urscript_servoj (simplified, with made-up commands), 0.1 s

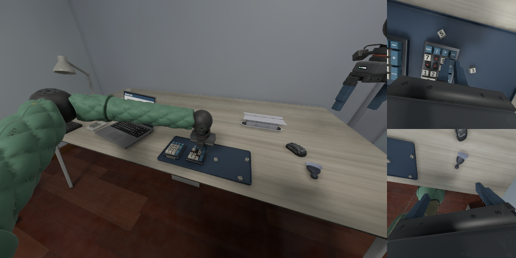R joints 19 113 3 120 120 -98 29, 491 -531 1091, 0 0 -100, 0 -100 0, 110. L joints 99 24 -100 117 77 -74 71, 659 -95 798, 27 -12 -96, -41 -91 0, 13. Torso joints 459. Camera 149 -10 1240, 85 -5 -53, -6 -100 0
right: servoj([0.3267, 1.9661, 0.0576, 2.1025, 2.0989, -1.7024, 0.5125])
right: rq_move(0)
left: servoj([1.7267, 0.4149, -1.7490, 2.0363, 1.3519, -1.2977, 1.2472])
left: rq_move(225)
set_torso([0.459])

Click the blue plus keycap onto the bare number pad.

left: servoj([1.7260, 0.4129, -1.7493, 2.0345, 1.3526, -1.2983, 1.2470])
left: rq_move(191)
